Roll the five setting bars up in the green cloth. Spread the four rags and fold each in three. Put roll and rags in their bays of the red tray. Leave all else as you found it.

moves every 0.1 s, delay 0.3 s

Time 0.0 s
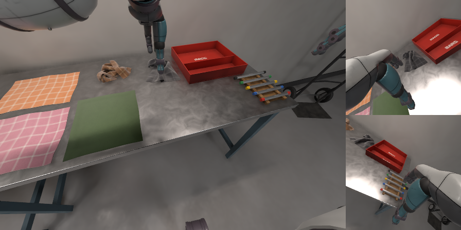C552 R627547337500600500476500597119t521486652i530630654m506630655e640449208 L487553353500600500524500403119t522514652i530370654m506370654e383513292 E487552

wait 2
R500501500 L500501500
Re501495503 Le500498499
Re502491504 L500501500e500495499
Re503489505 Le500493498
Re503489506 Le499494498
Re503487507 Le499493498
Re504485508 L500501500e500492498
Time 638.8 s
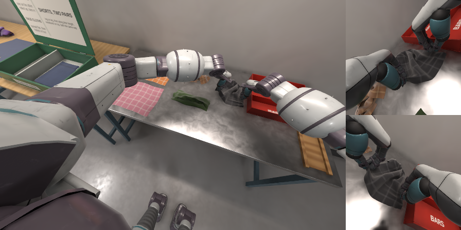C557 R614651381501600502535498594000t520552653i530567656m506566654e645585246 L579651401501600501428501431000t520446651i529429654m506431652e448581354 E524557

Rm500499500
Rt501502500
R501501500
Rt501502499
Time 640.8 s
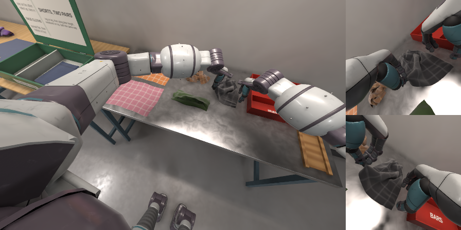C557 R608648380500600501537499593052t521521653i530594655m506594655e644585248 L572644401500600501437500422000t520446651i529429654m506431653e442579354 E524557

R494511502 L496504502
R495511502500499500500 L497503501
R496511501 L497503501
R498510501e498501502
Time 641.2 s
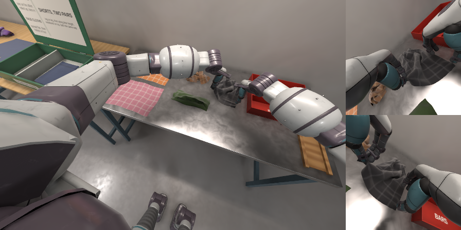C557 R605653381500600501536499593052t521521653i530594655m506594655e642588249 L570645402500600501438500422000t520446651i529429654m506431653e441580354 E524557

R498510500 L499501501
R499509500
R499510500 L499501500
R500509501
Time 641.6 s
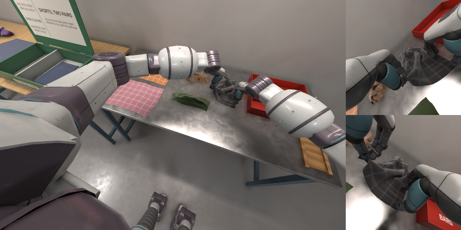C557 R604656382500600501535499593052t521521653i530594655m506594655e641590250 L569646403500600501438500421000t520446651i529429654m506431653e440580354 E524557

R500509500
R500509500
R500507500
R500504500
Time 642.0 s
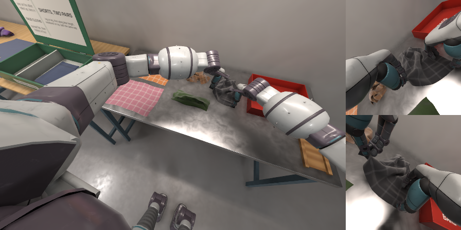C557 R603661382500600501536499593052t521521653i530594655m506594655e640591250 L568646403500600501438500421000t520446651i529429654m506431653e440580354 E524557

hold
Rt500503500i500499500m500499500
Rt501507500i500497500m500498500
Rt501511499i499494499m500497499
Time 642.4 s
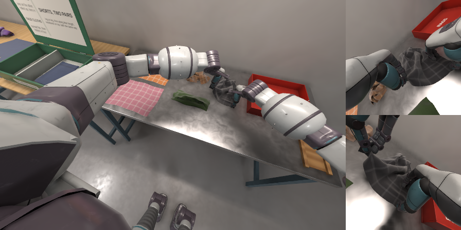C557 R603663382500600501536499593053t521521653i530594655m506594655e639592250 L568646403500600501438500421000t520446651i529429654m506431653e440580354 E524557

Rt501512498i499493499m500496499
Rt501516497i500490498m500494498
Rm500494499
Rt501513497i500491498m500493499
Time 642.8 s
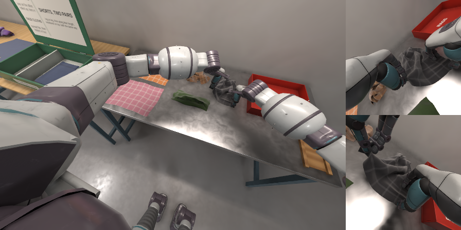C557 R603663382500600501535499593045t521526653i530591654m506593655e639592250 L568646403500600501438500421000t520446651i529429654m506431653e440580354 E524557

Rt500507499i500495500
Rt500505499i500495500m500496500
Rt500500501i500499501
Rt500500501i500498500m500497501
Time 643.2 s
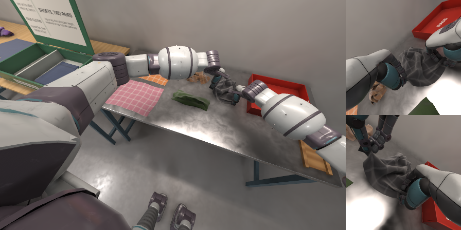C557 R603664382500600501536499593018t523544650i530580652m506585653e639592250 L568646403500600501438500421000t520446651i529429654m506431653e440580354 E524557

Rt500498502i500500501
Rt500501500i500498500m500497500
Rt500500501
Rt500503499i500496499m500497499
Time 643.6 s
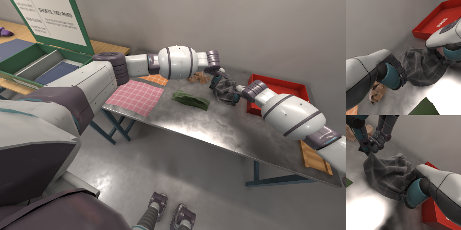C557 R603664382500600502536498593013t523546650i530577653m506581653e639592250 L568646403500600501438500421000t520446651i529429654m506431653e440580354 E524557

Rt500502500i500498500m500498500
Rt500509497i500494498m500496499
Rt501512496i500492498m500495499
Rt502519493i500487496m500492498
Rt502517493
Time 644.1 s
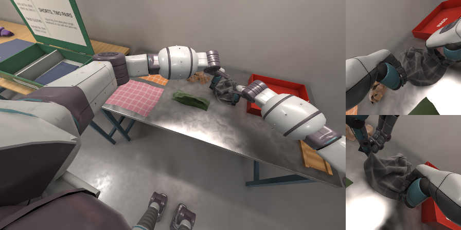C557 R604664382500600501536498593008t523547650i530574653m506578653e639592250 L568646403500600501438500421000t520446651i529429654m506431653e440580354 E524557

Rt502518492i499487495m501494498
Rt502519492i499485495m501495499
hold
Rt503519492i500484494
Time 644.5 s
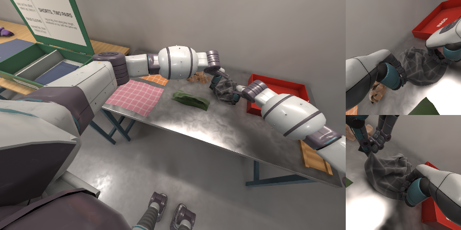C557 R604664382500600501536498593000t523553649i530571652m506572651e639592250 L568646403500600501438500421000t520446651i529429654m506431653e440580354 E524557

Rt503521491i499483493m500495498
hold
Rm500495498
Rt503521491
hold
Ri500482493
Rm500494498
Rt503521490
Rt503522490
hold
Ri500481493
R500499500m501494498
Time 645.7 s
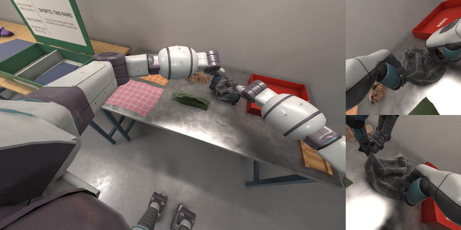C557 R604664382500600502536498593000t522554650i529571653m506568652e639592250 L568646403500600501438500421000t520446651i529429654m506431653e440580354 E524557

R501497500 L501499500
R501494500t503523490 L501497500
R502490501i499481492m500494497 L502496500
R502488501t503524489 L502496500
R502486500 L502496500
R503486500e505491501 L502495500
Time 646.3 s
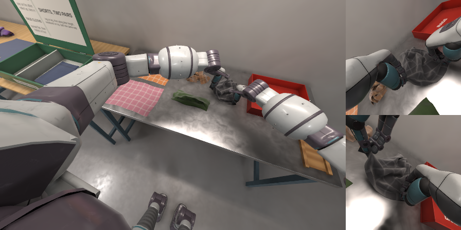C557 R604663382500600501536498593000t522553650i530570654m506567652e639592250 L569646403500600501438500421000t520446651i529429654m506431653e440580354 E524557

R503484501 L503494500
R504484501 L503493500499499500500
R506482501 L504491501
R508480501 L504488501500499500500
